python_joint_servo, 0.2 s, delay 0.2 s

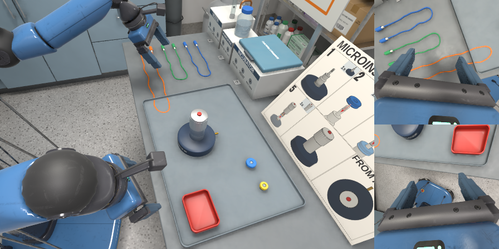R joints -6 -5 119 19 -96 159, 443 -106 115, 24 35 -90, 55 -82 -17, 94. L joints 26 -8 120 8 -83 138, 453 368 116, 49 9 -87, -22 -95 -23, 94. Torso joints 785. Camera 521 -291 564, 4 62 -79, 100 -1 4
right.servo_j([-0.100, -0.091, 2.070, 0.336, -1.675, 2.772])
right.gripper.move(0.094)
left.servo_j([0.460, -0.139, 2.095, 0.134, -1.449, 2.416])
left.gripper.move(0.094)
torso.move(0.785)

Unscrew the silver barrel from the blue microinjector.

right.servo_j([-0.147, -0.039, 2.044, 0.310, -1.713, 2.805])
right.gripper.move(0.088)
left.servo_j([0.460, -0.137, 2.091, 0.134, -1.448, 2.416])
